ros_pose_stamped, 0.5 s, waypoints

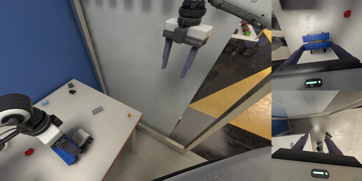R 449 -260 308, 0 0 -100, -87 -50 0, 76. L 359 224 89, 1 -1 -100, 71 70 0, 121. Base. Head -15 47. Camera 147 -20 565, 66 -18 -73, -26 -97 0
right_pose: {position: {x: 0.4494, y: -0.2598, z: 0.3079}, orientation: {x: 0.866, y: -0.501, z: 0.000, w: 0.000}}
right_gripper: {position: 0.0757}
left_pose: {position: {x: 0.3593, y: 0.2238, z: 0.0892}, orientation: {x: 0.386, y: 0.923, z: -0.002, w: 0.004}}
left_gripper: {position: 0.1207}
base: {forward: 0.0000, left: 0.0000, turn_left: 0.000}
head: {pan: -0.262, tilt: 0.821}

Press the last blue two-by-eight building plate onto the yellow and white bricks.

right_pose: {position: {x: 0.4497, y: -0.2598, z: 0.3082}, orientation: {x: 0.866, y: -0.501, z: 0.000, w: 0.000}}
left_pose: {position: {x: 0.3560, y: 0.2277, z: 0.0888}, orientation: {x: 0.386, y: 0.923, z: -0.001, w: 0.001}}
left_gripper: {position: 0.1108}
head: {pan: -0.260, tilt: 0.821}
